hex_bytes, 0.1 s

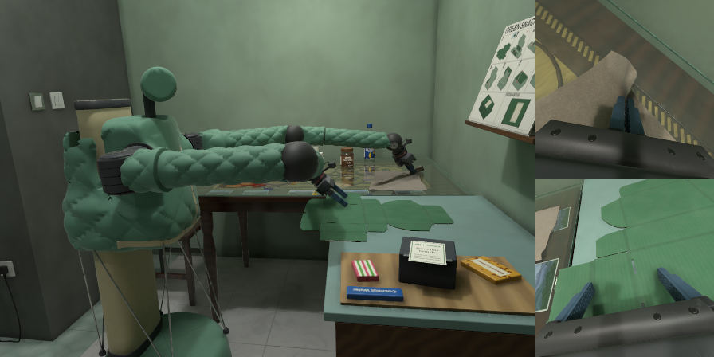R 290 445 1461, 74 66 -15, -20 0 -98, 110. L 726 441 1875, 57 79 20, 33 0 -94, 4. Base. Camera 463, -1 23 97, 100 6 0

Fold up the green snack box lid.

8008008008008008000008137F7812800800800F11800800800
